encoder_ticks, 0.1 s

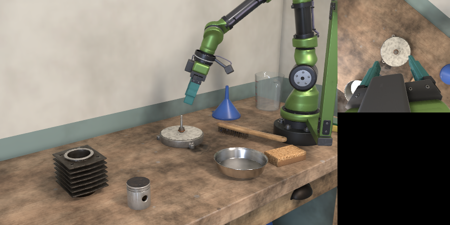R joints 14 2 28 125 -18 39 6, 369 74 157, 35 2 -94, 6 -100 0, 80. Camera 250 1325 509, 14 -94 -31, -99 -14 -2
2209,2070,2365,3472,1846,2486,2118,80

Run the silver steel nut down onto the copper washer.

2210,2062,2366,3464,1853,2508,2087,80
